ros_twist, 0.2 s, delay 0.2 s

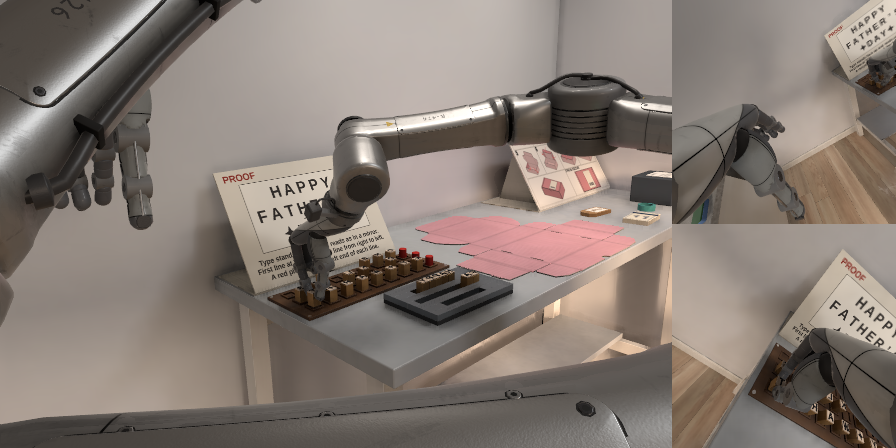R 784 -30 38, 0 0 -100, 100 -6 0, 3, tips 16 36 134, 17 62 135, 7 47 77, -11 43 69. L 585 336 280, 0 0 -100, -100 0 0, 104, tips 9 10 133, 25 -112 135, 6 -113 135, -11 -113 131. Base. Camera 142 495 364, 72 -65 -25, -68 -73 -5

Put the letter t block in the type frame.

right_twist: {linear: {x: -0.075, y: -0.101, z: 0.072}, angular: {x: 0.00, y: 0.00, z: 0.00}}
right_gripper: {position: 0.000}
right_thumb: {thumb_x: 0.000, thumb_y: 0.000, thumb_z: 0.000}
right_index: {index_x: 0.000, index_y: 0.000, index_z: 0.000}
right_middle: {middle_x: 0.000, middle_y: 0.001, middle_z: -0.009}
right_ring: {ring_x: 0.000, ring_y: 0.000, ring_z: -0.008}
left_twist: {linear: {x: 0.000, y: 0.002, z: -0.001}, angular: {x: 0.00, y: 0.00, z: 0.00}}
left_gripper: {position: 0.104}
left_thumb: {thumb_x: 0.000, thumb_y: 0.000, thumb_z: 0.000}
left_index: {index_x: 0.000, index_y: 0.000, index_z: 0.000}
left_middle: {middle_x: 0.000, middle_y: 0.000, middle_z: 0.000}
left_ring: {ring_x: 0.000, ring_y: 0.000, ring_z: 0.000}
cmd_vel: {linear: {x: 0.000, y: 0.000}, angular: {z: 0.00}}
